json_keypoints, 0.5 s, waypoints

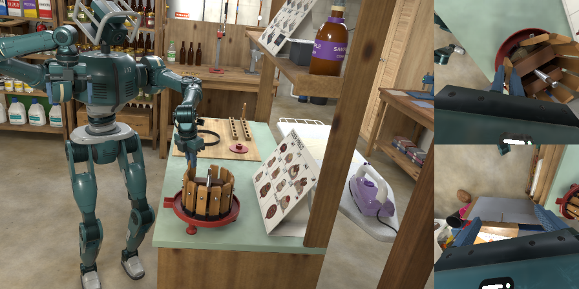R 373 -239 409, 0 0 -100, 26 97 0, 110. L 596 118 196, -6 22 -97, 98 22 -1, 11. Base. Camera 1570 -510 798, -73 55 -41, 57 82 9
{"right": {"points": [372.8, -238.4, 528.6, 355.8, -301.5, 408.8, 389.3, -175.9, 408.3]}, "left": {"points": [602.3, 91.8, 313.0, 610.7, 121.8, 196.1, 580.3, 115.0, 196.3]}, "base": [0.0, 0.0, 0.000]}

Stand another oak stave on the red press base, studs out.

{"right": {"points": [372.6, -238.5, 528.6, 355.5, -301.6, 408.8, 389.1, -176.0, 408.4]}, "left": {"points": [606.0, 90.3, 310.4, 608.8, 120.1, 193.8, 589.2, 115.6, 193.9]}, "base": [-0.1, 0.1, 0.000]}
